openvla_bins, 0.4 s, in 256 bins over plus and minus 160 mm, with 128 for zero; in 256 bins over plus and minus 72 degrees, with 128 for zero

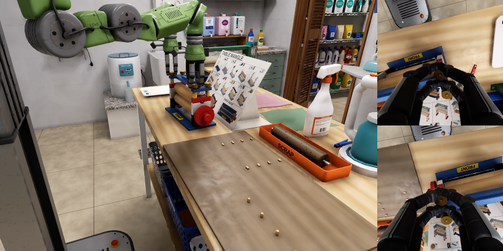R 25 -160 988, 2 92 40, -21 -39 90, 0, tips 19 -2 146, 18 4 146, -18 6 147, -18 -2 144. L -79 -252 1198, 1 92 40, -10 -39 91, 0, tips 19 1 144, 18 -6 146, -18 -1 145, -18 5 146. Base. Camera 443, -1 -91 -40

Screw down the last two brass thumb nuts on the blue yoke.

128 128 128 130 206 162 0 128 127 129 128 129 129 128 129 129 128 126 129 128 128 128 130 207 162 0 128 128 128 128 128 128 128 128 128 128 128 128 128 128 128
